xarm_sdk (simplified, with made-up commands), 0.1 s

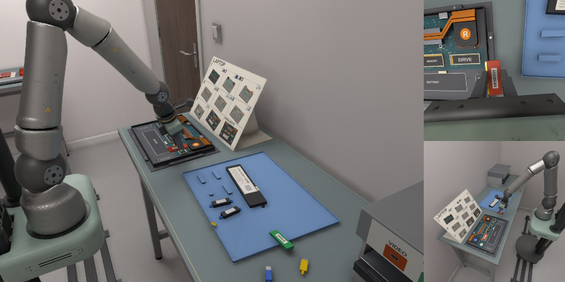R 453 158 90, 26 12 -96, 5 -99 -12, 24. Base. Camera 166 -793 648, 35 80 -49, 90 -42 -5
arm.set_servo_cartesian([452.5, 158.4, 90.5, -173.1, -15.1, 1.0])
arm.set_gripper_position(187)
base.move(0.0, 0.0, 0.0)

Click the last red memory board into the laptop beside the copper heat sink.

arm.set_servo_cartesian([455.3, 185.4, 91.5, -174.2, -16.0, -13.7])
arm.set_gripper_position(118)
base.move(0.0, -0.1, 0.0)
